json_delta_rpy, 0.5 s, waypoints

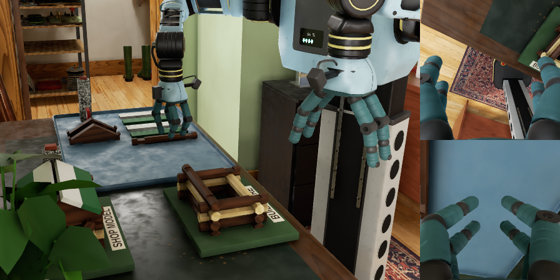R 316 -320 82, 1 1 -100, 14 99 2, 26, tips 19 -21 131, 19 22 131, -19 22 131, -19 -22 131. L 507 263 255, 0 0 -100, 0 -100 0, 112, tips 19 66 131, 19 -66 131, -19 -66 131, -19 66 131. Base. Camera 1165 617 527, -68 -64 -35, -69 72 1

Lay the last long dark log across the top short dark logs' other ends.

{"right": {"position": {"x": -63.5, "y": -98.9, "z": -32.8}, "rotation": {"roll": -0.8, "pitch": 0.2, "yaw": -18.7}, "grip": 0.23, "thumb": {"thumb_x": 0.0, "thumb_y": 0.1, "thumb_z": 0.0}, "index": {"index_x": 0.0, "index_y": -0.1, "index_z": 0.1}, "middle": {"middle_x": 0.0, "middle_y": 0.1, "middle_z": -0.1}, "ring": {"ring_x": 0.0, "ring_y": 0.1, "ring_z": 0.0}}, "left": {"position": {"x": 0.1, "y": 0.2, "z": 0.0}, "rotation": {"roll": 0.1, "pitch": 0.0, "yaw": 0.0}}}
